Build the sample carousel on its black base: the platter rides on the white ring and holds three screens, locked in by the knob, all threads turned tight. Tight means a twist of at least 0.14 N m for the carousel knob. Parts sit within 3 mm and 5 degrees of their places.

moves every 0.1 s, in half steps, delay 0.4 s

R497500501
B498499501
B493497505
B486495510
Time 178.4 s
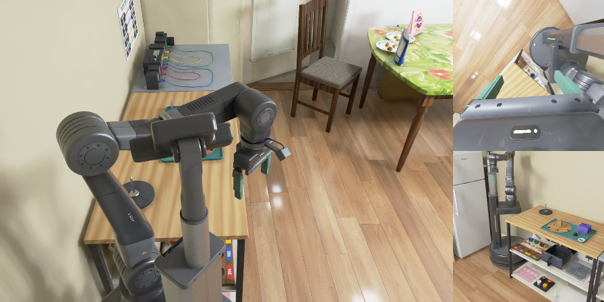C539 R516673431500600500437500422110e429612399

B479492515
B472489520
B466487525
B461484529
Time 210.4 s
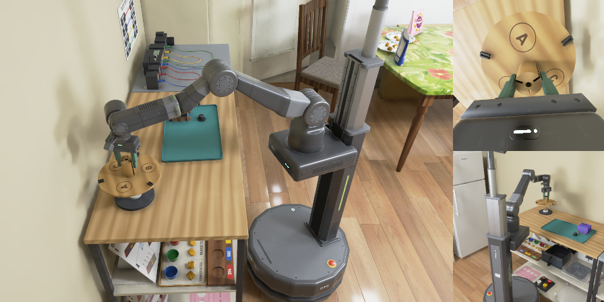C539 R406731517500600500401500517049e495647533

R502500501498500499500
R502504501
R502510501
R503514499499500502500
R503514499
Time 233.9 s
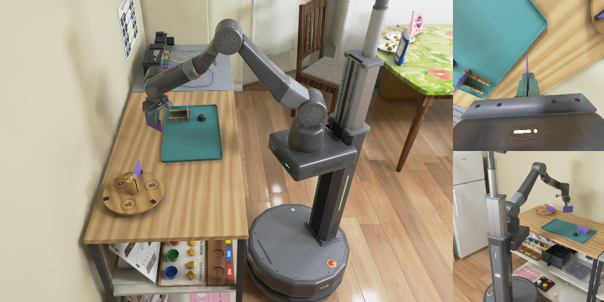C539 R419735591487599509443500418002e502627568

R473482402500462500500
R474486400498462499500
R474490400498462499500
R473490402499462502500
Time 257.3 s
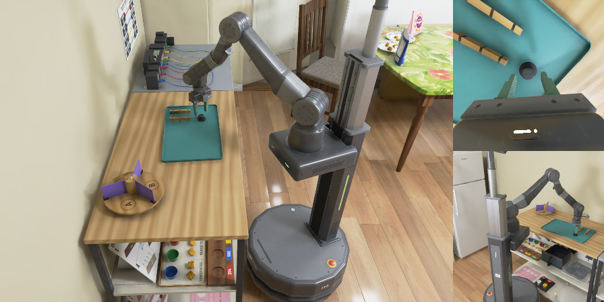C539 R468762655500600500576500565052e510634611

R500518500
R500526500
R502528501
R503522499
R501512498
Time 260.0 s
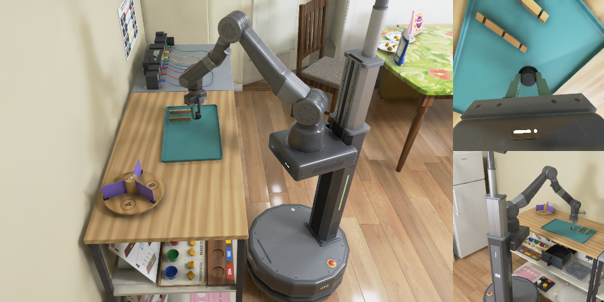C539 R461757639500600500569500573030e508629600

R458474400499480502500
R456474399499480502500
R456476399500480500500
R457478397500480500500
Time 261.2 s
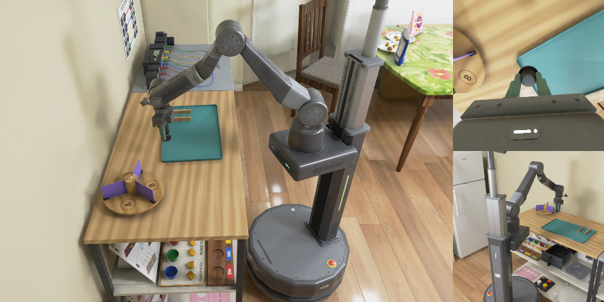C539 R430741570500600500527500596030e503626561

R457486397499480502500
R459488398499478502500
R457490397500478500500
R458496400498480499500
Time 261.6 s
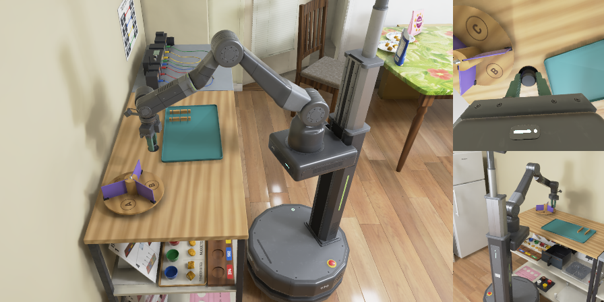C539 R421738550500600500514500599030e500632550

R462504412497482501500
R469510427499486502500
R482516456499492502500
R493518481500496500500
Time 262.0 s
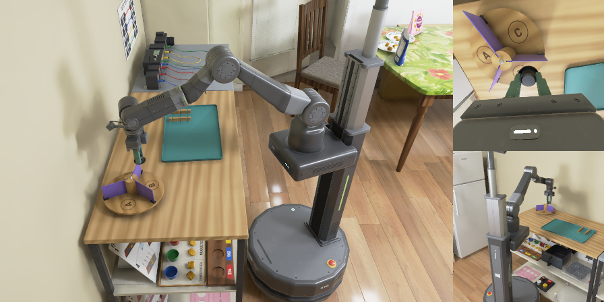C539 R411737528501600500498500600030e496642538

R499510497
hold
R502498501499500502500
R502498501
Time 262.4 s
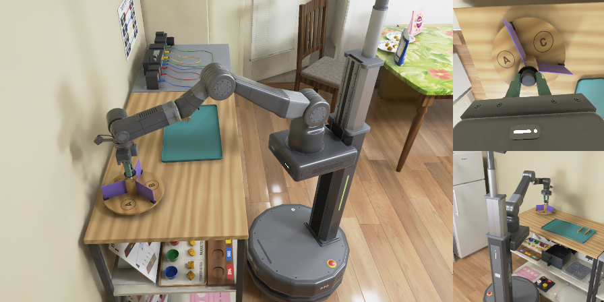C539 R406740517501600500491500600030e493651532

hold
hold
hold
R503498502
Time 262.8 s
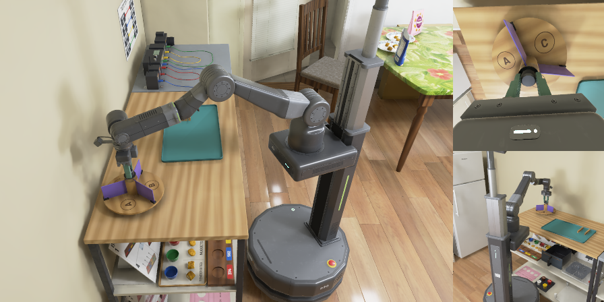C539 R406741517500600499490501600030e493651532

R502498504
hold
R502500501
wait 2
R503500499
R503504499
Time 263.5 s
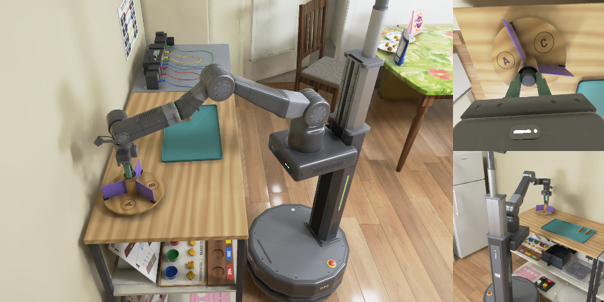C539 R406741517500600499490501600030e492651532

R502508501
R502510501
R502506501
R503504499
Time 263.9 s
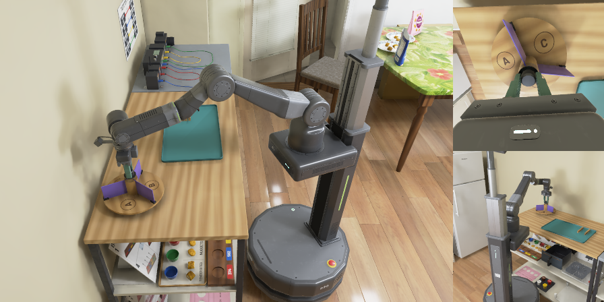C539 R406741517500600499490501600030e492651532

R502500501500500500500
hold
hold
R502500501500548500500
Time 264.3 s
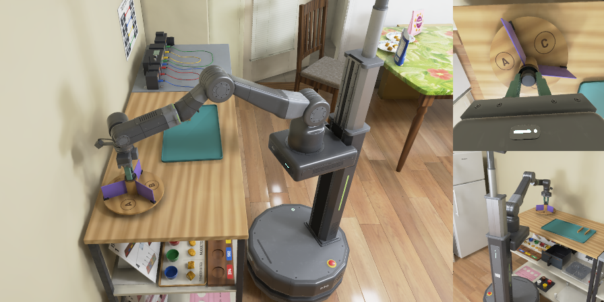C539 R406743517500600499490501600030e492652532

R502500501500598500500
R502500501501616498500
R502500501501618498500
R502500501500618500500
R502500501500618500500
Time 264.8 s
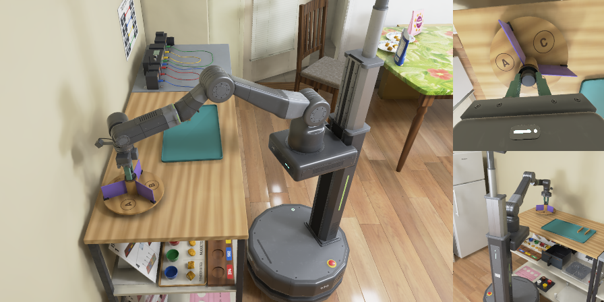C539 R406743517500600499515501599030e492652532

R502500501501618498500
R502500501501616498500
R502500501501616498500
R502500501501618498500
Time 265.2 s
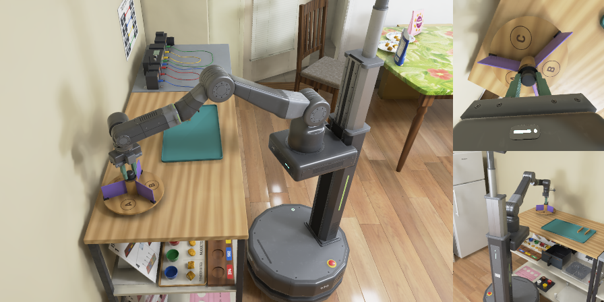C539 R406743517499600499586501551030e492652532

R502500501501618498500
R502500501501618498500
R502500501500618500500
R502500501500618500500
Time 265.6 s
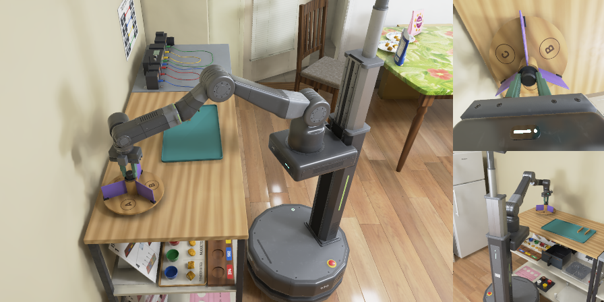C539 R406743517499600500589501455030e492652532

R502500501500618500500
R502500501500616500500
R503500502500616500500
R503500502500618500500
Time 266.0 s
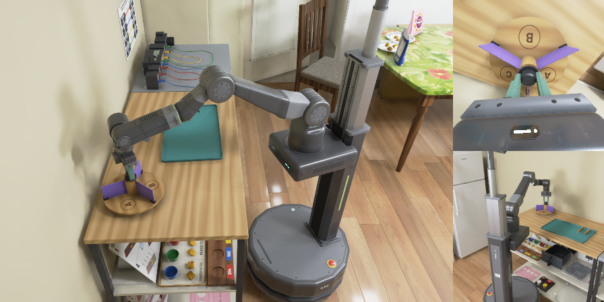C539 R406743517499600501532501405030e492652532

R503500502500618500500
R503500502500618500500
R503500502500618500500
R503500502500618500500
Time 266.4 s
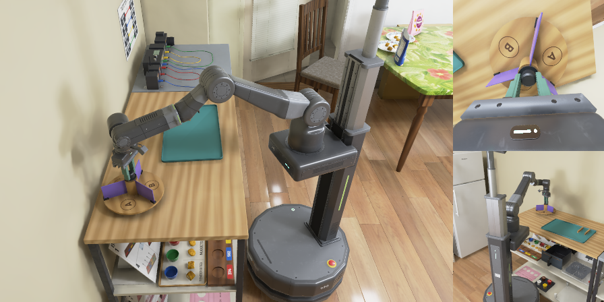C539 R406744517500600501447501415030e492652532

R502500501500616500500
R502500501501616498500
R502500501500618500500
R502500501500610500500
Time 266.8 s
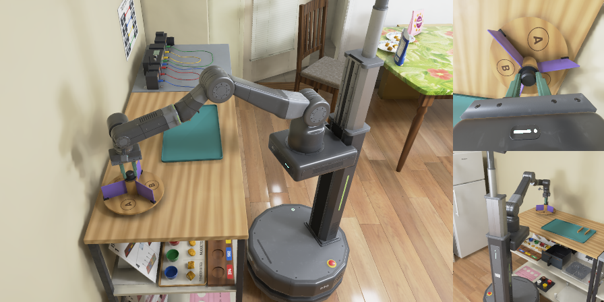C539 R406744517500600501401500488030e492652532

R502500501500568500500
R502500501500524500500
hold
hold
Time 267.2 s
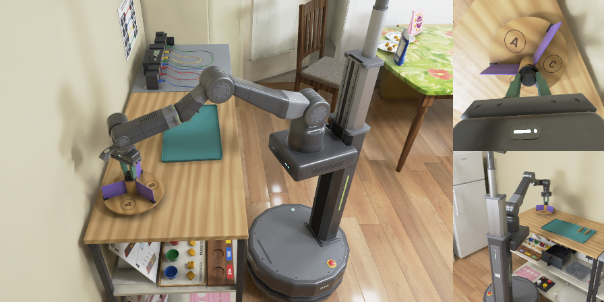C539 R406744517500600500427500568030e492653532

R502500501500500500511
hold
hold
hold
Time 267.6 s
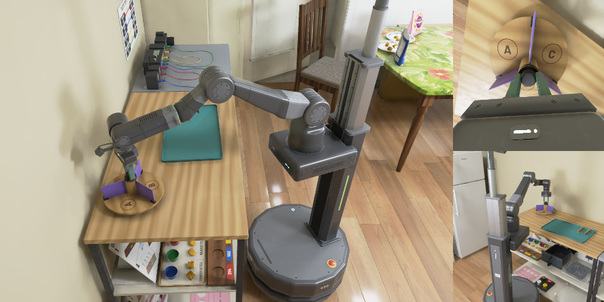C539 R406744517500600500443500582030e492653532

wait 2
R503496499500492500500
R503498499500450500500
R503498499500406500500
R502498501498388499500
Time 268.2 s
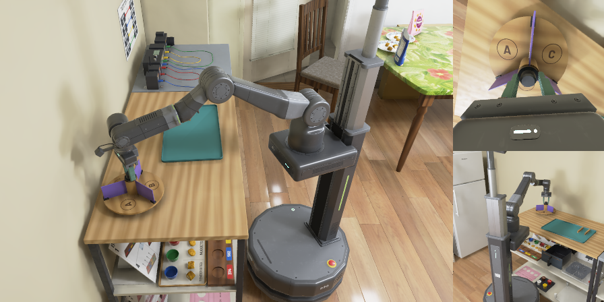C539 R406744517500600500443500582041e492653532

R502498501498384499500
R502498501499382502500
R502498501499382502500
R502498501500382500500
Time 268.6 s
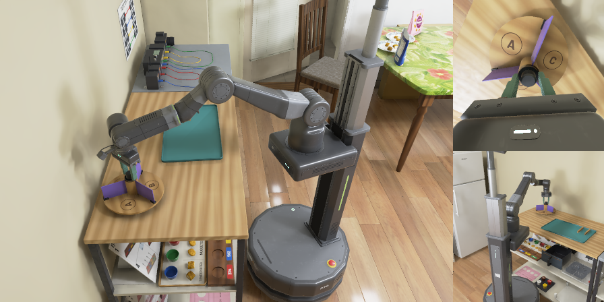C539 R406744517501600501412500547041e492653532

R502500501500384500500
R503498499499384502500
R503498502500382500500
R502498501500382500500
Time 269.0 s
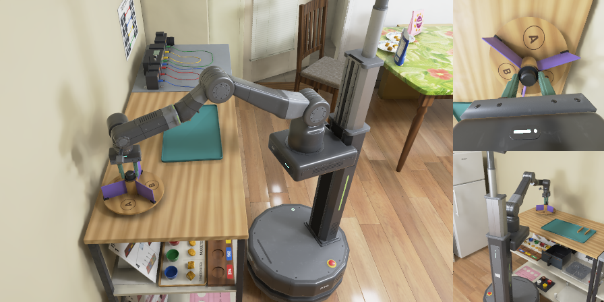C539 R406744517500600501413501451041e492653532

R500498500500384500500
R503498499500384500500
R503498499500382500500
R503498499500382500500
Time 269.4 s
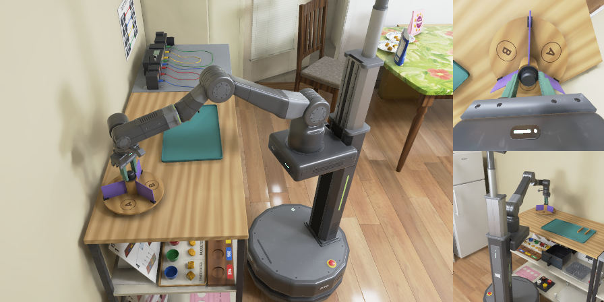C539 R406744517500600501483501401041e492653532

R502498501500384500500
R502498501497384501500
R502498501497382501500
R502498501500382500500
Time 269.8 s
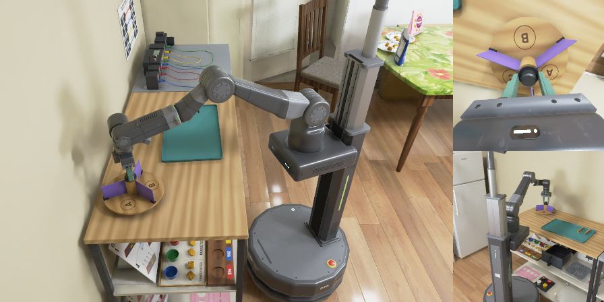C539 R406744517499600501565501424041e492652532

R502498501502382501500
R503498499499384502500
R504498500499384502500
R503498502500382500500
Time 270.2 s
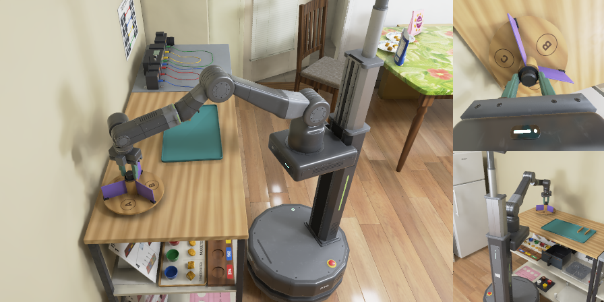C539 R406744517500600499600500503041e492653532

R502498501500382500500
R502500501499384502500
R502498501499392502477
R502498501500432500500
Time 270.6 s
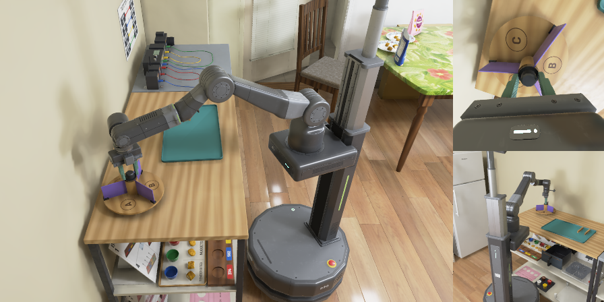C539 R406744517500600500561500579041e492652532

R503498499500476500500
hold
hold
R502498501500500500500
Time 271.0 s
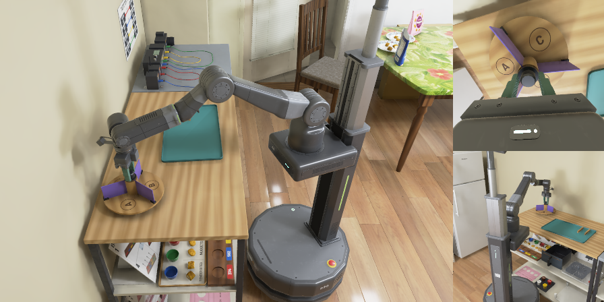C539 R406744517500600500496500600041e492653532

hold
hold
R502498501500550500500
R502498501500598500500
R502498501500616500500
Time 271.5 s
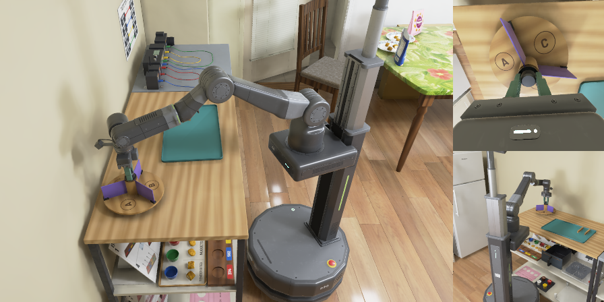C539 R406744517501600500491500600030e492653532

R502498501500616500500
R502498501500616500500
R502498501500618500500
R502498501500618500500
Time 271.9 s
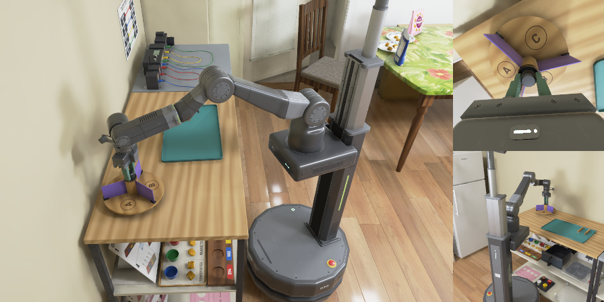C539 R406744517500600499547500588030e492653532

R502498501501618498500
R502498501501618498500
R502498501500616500500
R502498501500616500500
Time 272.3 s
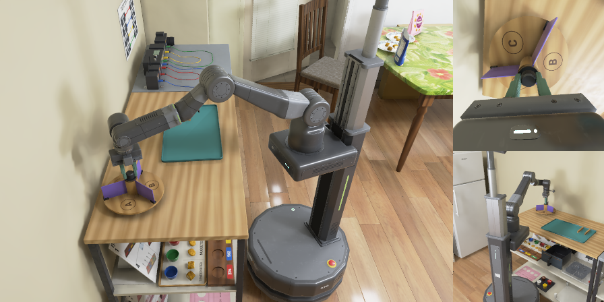C539 R406744517499600499598501519030e492652532

R502498501501618498500
R502498501501618498500
R502498501500618500500
R502498501500618500500
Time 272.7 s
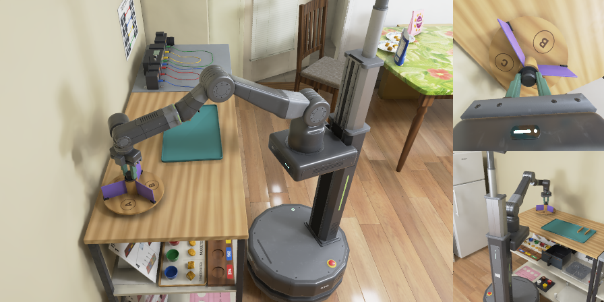C539 R406744517499600500577501436030e492652532

R502498501500616500500
R502498501500616500500
R502498501500618500500
R502498501500618500500
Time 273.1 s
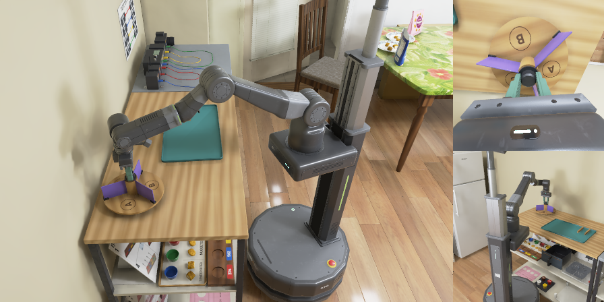C539 R406744517500600501499501400030e492653532

R502498501500618500500
R502498501500618500500
R502498501500616500500
R502498501500616500500
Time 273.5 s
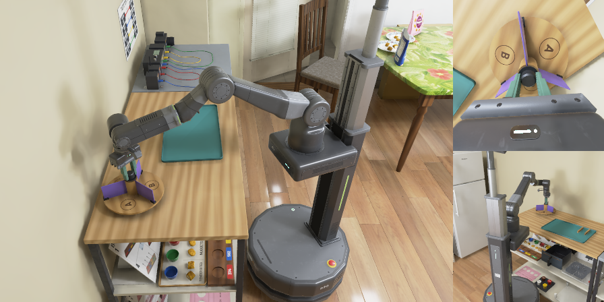C539 R406744517500600501422501437030e492653532

R502498501500618500500
R502498501500618500500
R502498501500610500500
R502498501500568500500
